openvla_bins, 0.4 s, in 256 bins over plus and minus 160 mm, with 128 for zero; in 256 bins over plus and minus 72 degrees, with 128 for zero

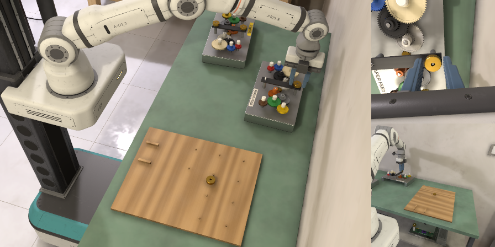R 366 -135 1356, 0 64 77, 95 24 -21, 31. Base. Camera 1893, 0 -65 -76

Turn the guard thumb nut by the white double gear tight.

128 128 128 128 91 84 46 128 128 128
